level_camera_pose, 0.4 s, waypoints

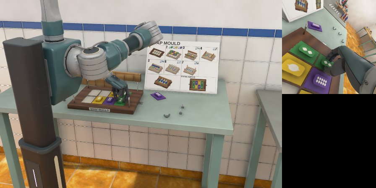R -111 630 1319, 1 100 -1, 98 -1 -20, 21, tips 15 29 124, 24 65 125, 6 65 125, -10 43 56, -22 42 51. Base. Camera 669, 0 42 91, 100 1 0
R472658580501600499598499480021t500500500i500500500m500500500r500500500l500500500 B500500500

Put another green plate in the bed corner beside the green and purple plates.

R472658580500600500598500480023t500498500i500502500m500502500l501499501
